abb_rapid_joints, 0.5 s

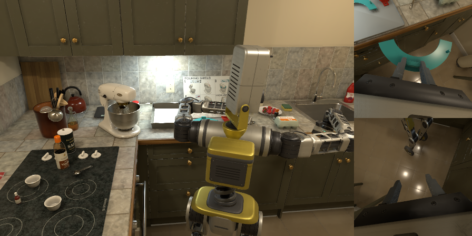R joints 83 63 -81 65 -77 112 -139, 416 -439 116, -35 27 -90, 60 80 0, 64. L joints 89 16 -84 115 -127 91 82, 440 -34 172, 59 -16 -79, -26 -97 0, 35. Torso joints 475. Base. Camera -932 -31 842, 87 25 -42, 29 -96 1
T_ROB_R: MoveAbsJ [83.0,63.3,-80.6,64.6,-77.1,111.7,-138.9], vmax, fine, tool0;
T_ROB_R: g_MoveTo 64.4;
T_ROB_L: MoveAbsJ [88.7,16.1,-84.2,115.1,-126.5,90.7,81.7], vmax, fine, tool0;
T_ROB_L: g_MoveTo 35.0;
Set_torso [475.3];
Set_base [0.0,0.0,0.0];

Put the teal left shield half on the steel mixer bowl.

T_ROB_R: MoveAbsJ [83.0,63.1,-80.6,64.4,-77.1,111.7,-138.8], vmax, fine, tool0;
T_ROB_L: MoveAbsJ [88.6,16.3,-84.2,115.3,-126.7,90.6,81.7], vmax, fine, tool0;
T_ROB_L: g_MoveTo 0.0;
Set_base [25.1,1.3,4.7];
